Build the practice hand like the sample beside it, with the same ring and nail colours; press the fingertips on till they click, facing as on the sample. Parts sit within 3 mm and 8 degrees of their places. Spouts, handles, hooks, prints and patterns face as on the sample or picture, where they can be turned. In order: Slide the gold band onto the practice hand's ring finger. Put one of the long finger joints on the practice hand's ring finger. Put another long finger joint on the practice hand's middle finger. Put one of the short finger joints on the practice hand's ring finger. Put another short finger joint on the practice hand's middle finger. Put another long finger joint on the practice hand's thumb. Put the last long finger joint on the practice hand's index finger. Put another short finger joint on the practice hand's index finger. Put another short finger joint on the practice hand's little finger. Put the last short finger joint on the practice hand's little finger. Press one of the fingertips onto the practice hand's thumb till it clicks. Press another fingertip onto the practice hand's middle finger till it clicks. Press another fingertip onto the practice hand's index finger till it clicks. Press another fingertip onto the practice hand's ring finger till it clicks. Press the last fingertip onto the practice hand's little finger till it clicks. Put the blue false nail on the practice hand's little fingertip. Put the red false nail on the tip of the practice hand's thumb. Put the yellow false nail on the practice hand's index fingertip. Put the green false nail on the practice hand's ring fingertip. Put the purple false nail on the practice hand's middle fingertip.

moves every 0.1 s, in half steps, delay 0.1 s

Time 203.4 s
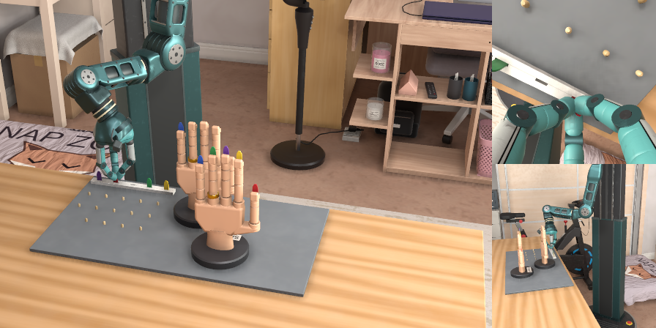C528 R422721651500600500403500525000t500494652i507504652m492504652e454662708

hold
R504492500500506500500
R504480500500514500500
R506466500500522500500
R510456500500528500500
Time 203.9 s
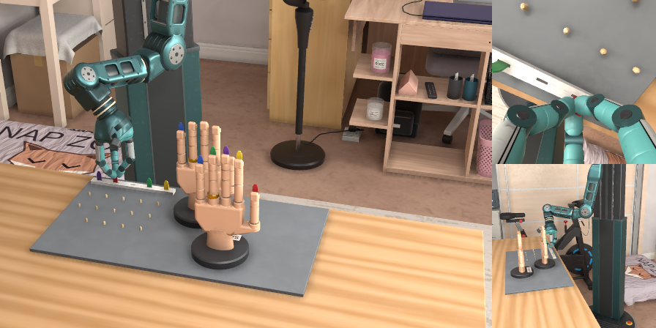C528 R422719651500600500404500530000t500494652i507504652m492504652e455662709

R520446494500528500500
R532440486500524502500
R550440477502516502500
R566442471502510500500
R578440465500506500500
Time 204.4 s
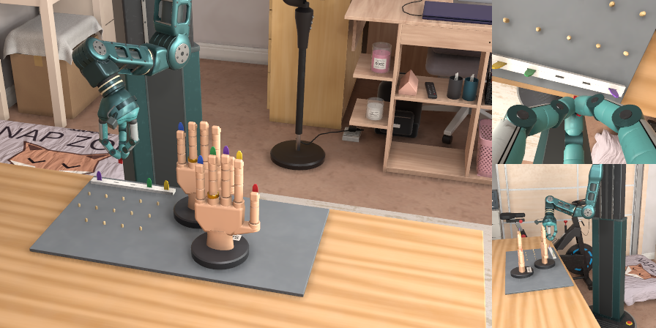C528 R428704648499600500413499550000t500494652i507504652m492504652e458662711

R584438463
R587438461
R585438461500500498500
R578442465500506498500
R572446467500510498500
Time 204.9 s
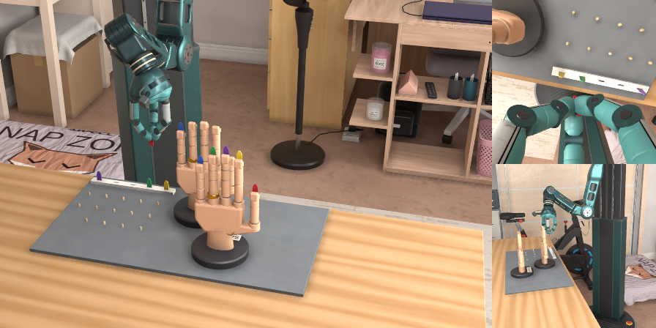C528 R449686638499600500415499552000t500494652i507504652m493504652e460661704

R574446465500510500500
R578442465500506500500
R576444467500508500500
R572448469500510500500
R572452469500512500500
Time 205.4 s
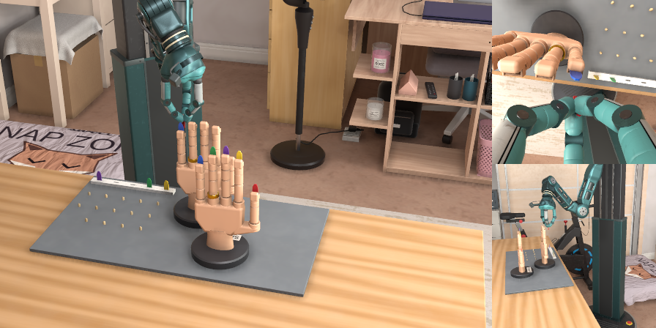C528 R469670628499600500419499559000t500494652i507504652m493504652e464657690

R572456469500510500500
R574464467500500500500
R572476467500488500500
R560504473500478500500
R546530481500470500500
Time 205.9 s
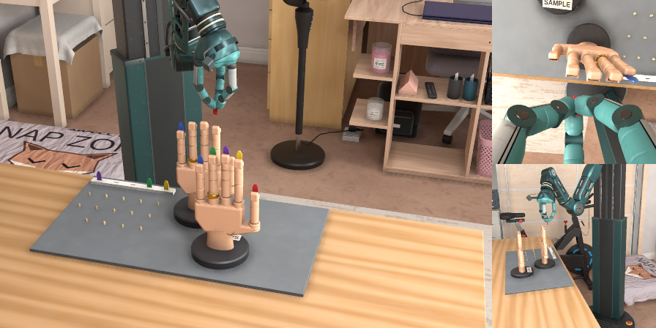C528 R487659620499600500421499561000t500494652i507504652m493504652e474650677

R530546488500466498500
R518552494500464498500
R510564498500464500500
R508574500500468500500
R506568500500480500500
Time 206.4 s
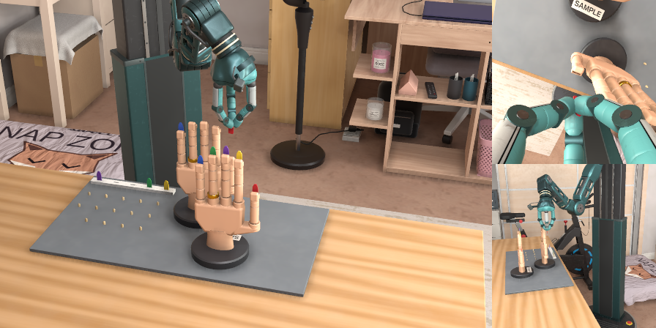C528 R494670616499600501406499534000t500494652i507504652m493504652e475651678

R504550500
R504530500i491496495m509495494
R504514502
Ri491496495
Ri491496495m509496495
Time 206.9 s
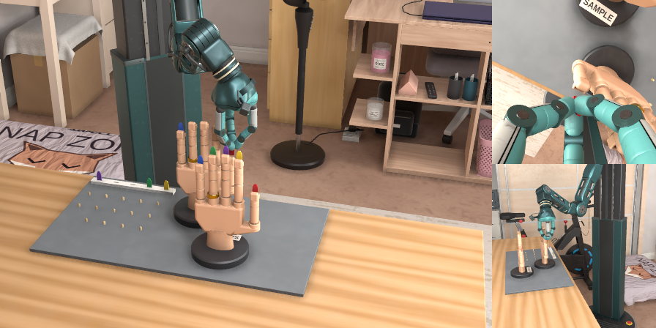C528 R495681616500600501403499525000t500494652i507504652m493504652e473653682

Ri491496495m509496495
Ri491496495m509496495
R504502500i491496495m509496495
R504502492i491496495m509496495
R502504486500498500500i491496495m509496495
R502508488i491496495m509496495
R504512494i491496495m509496495
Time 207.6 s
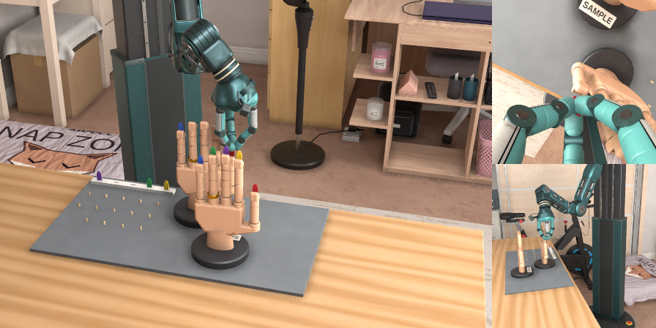C528 R495681614500600500403500525000t500494652i507504652m493504652e474653681

R504514498i491496495m509496495
R504514500i491496495m509496495
R504516502i491496495m509496495
R504516504i491496495m509496495
Ri491496495m509496495
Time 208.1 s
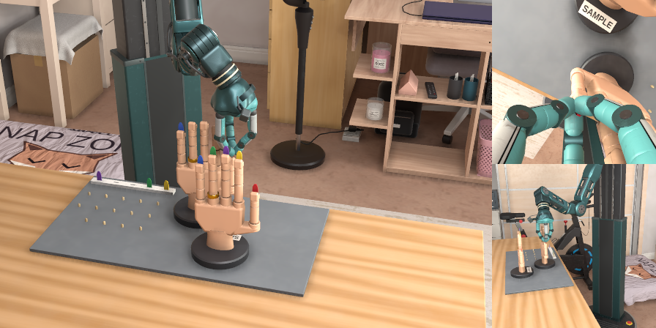C528 R495684613500600500403500525000t500494652i507504652m493504652e473653681

R504510502i491497495m509496495
Ri491497495m509496495
Ri491497495m509496495
Rt500505498i491497496m508496496
R502504502t500504498i492497497m507497497
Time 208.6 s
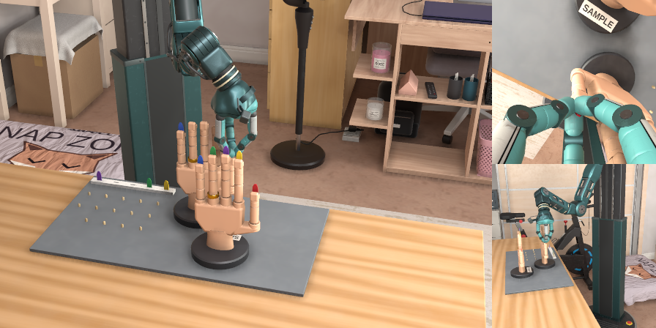C528 R495685613500600500403500525000t500494652i507504652m493504652e473653681

Rt500503499i495498498m505498498
R504504500t500501499i498499499m502499499
Rt500499500i500500499m500500499
R504504502i501501499m499500499
Rt500498500i502501500m499501500
Rt500498500i502501500m498501500
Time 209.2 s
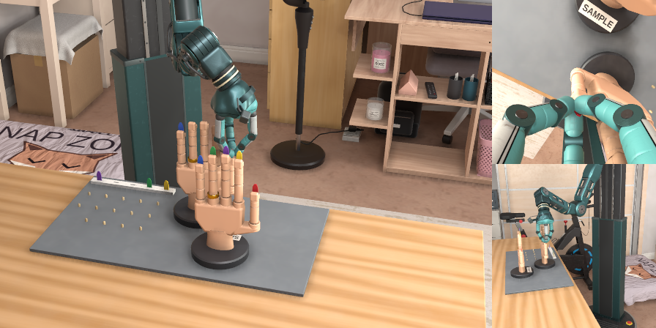C528 R495685614500600500403500525002t500492653i508505652m491505652e473653681

Rt500493500i505503500m495503500
Ri506503500m495503500
Rm497502501
Rm500500501
Ri500500501
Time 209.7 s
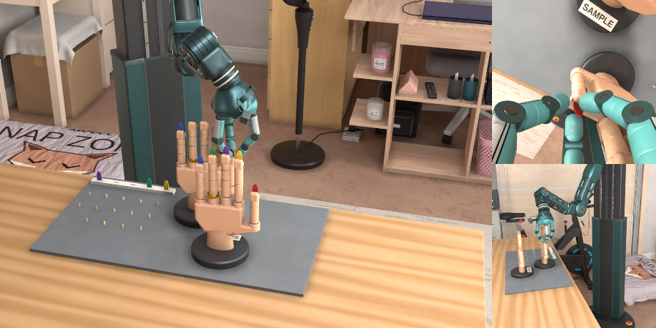C528 R495685614500600500403500525014t500485653i514508652m487508653e473653681

hold
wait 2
R504488500
R504468502
R502442506
R502426510t500499500i501500500m499501500
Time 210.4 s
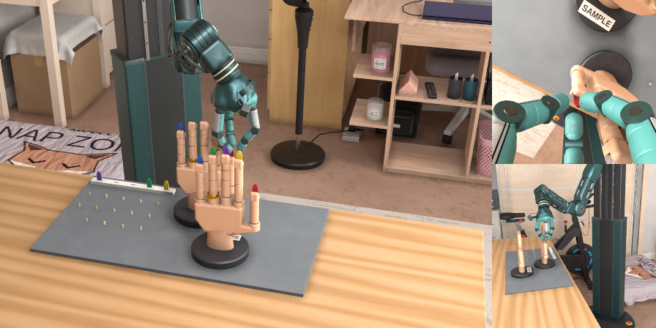C528 R494680614500600500403500525013t500485653i513508653m487507653e473652680

R500430516500510500500
R498446524500520502500
R496460530500528502500
R494474534502532500500
R481494540502530500500
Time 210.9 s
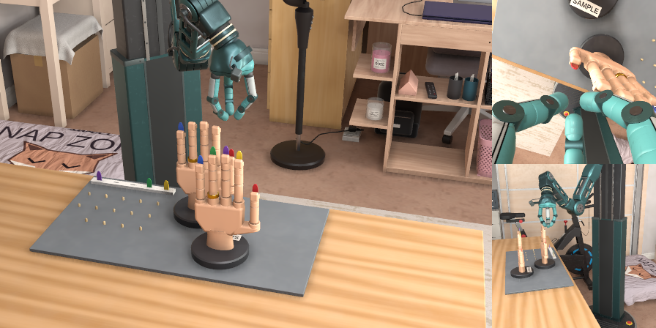C528 R493663620500600500408500540015t500484653i514508653m486508653e474651678

R467512546500524502500
R451538547500510502500
R439562543500496502500
R436578537500498500500
R436582533500508500500
